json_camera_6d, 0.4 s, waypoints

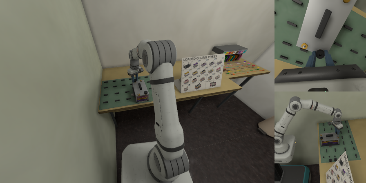R -20 -100 805, 0 70 71, -76 46 -46, 27. Camera 1456, 0 -70 -72
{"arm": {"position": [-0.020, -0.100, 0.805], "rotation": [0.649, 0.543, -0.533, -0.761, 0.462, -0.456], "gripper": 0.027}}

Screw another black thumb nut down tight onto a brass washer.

{"arm": {"position": [-0.020, -0.101, 0.806], "rotation": [0.640, 0.552, -0.534, -0.769, 0.458, -0.447], "gripper": 0.042}}
